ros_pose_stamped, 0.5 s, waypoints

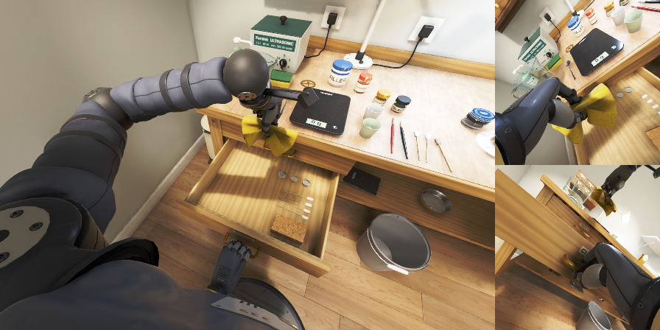R 264 137 21, 71 0 -71, 71 1 71, 0, tips 15 47 122, 21 52 126, 4 46 123, -12 47 120, -28 56 110. L 501 140 320, 2 0 -100, -100 1 -2, 5, tips 15 -33 124, 24 -52 125, 6 -53 126, -10 -41 65, -22 -39 59. Camera 118 31 673, 56 25 -79, 41 -91 0
right_pose: {position: {x: 0.2645, y: 0.1365, z: 0.0208}, orientation: {x: 0.649, y: 0.657, z: 0.270, w: 0.273}}
right_gripper: {position: 0.0000}
right_thumb: {thumb_x: 0.0146, thumb_y: 0.0470, thumb_z: 0.1218}
right_index: {index_x: 0.0211, index_y: 0.0521, index_z: 0.1260}
right_middle: {middle_x: 0.0039, middle_y: 0.0460, middle_z: 0.1234}
right_ring: {ring_x: -0.0122, ring_y: 0.0473, ring_z: 0.1197}
right_little: {little_x: -0.0281, little_y: 0.0565, little_z: 0.1095}
left_pose: {position: {x: 0.5013, y: 0.1399, z: 0.3197}, orientation: {x: -0.704, y: 0.710, z: -0.006, w: 0.007}}
left_gripper: {position: 0.0046}
left_thumb: {thumb_x: 0.0150, thumb_y: -0.0326, thumb_z: 0.1245}
left_index: {index_x: 0.0242, index_y: -0.0517, index_z: 0.1254}
left_middle: {middle_x: 0.0065, middle_y: -0.0528, middle_z: 0.1257}
left_ring: {ring_x: -0.0099, ring_y: -0.0405, ring_z: 0.0649}
left_little: {little_x: -0.0217, little_y: -0.0392, little_z: 0.0588}

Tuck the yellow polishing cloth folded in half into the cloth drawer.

right_pose: {position: {x: 0.2640, y: 0.1364, z: 0.0211}, orientation: {x: 0.650, y: 0.655, z: 0.270, w: 0.273}}
right_thumb: {thumb_x: 0.0177, thumb_y: 0.0677, thumb_z: 0.1117}
right_index: {index_x: 0.0186, index_y: 0.0313, index_z: 0.1170}
right_middle: {middle_x: 0.0046, middle_y: 0.0411, middle_z: 0.1211}
right_ring: {ring_x: -0.0122, ring_y: 0.0472, ring_z: 0.1196}
right_little: {little_x: -0.0276, little_y: 0.0541, little_z: 0.1088}
left_pose: {position: {x: 0.4391, y: 0.1776, z: 0.2248}, orientation: {x: -0.704, y: 0.710, z: -0.003, w: 0.004}}
left_gripper: {position: 0.0000}
left_thumb: {thumb_x: 0.0149, thumb_y: -0.0355, thumb_z: 0.1237}
left_index: {index_x: 0.0231, index_y: -0.0512, index_z: 0.1248}
left_middle: {middle_x: 0.0063, middle_y: -0.0510, middle_z: 0.1249}
left_little: {little_x: -0.0214, little_y: -0.0392, little_z: 0.0589}
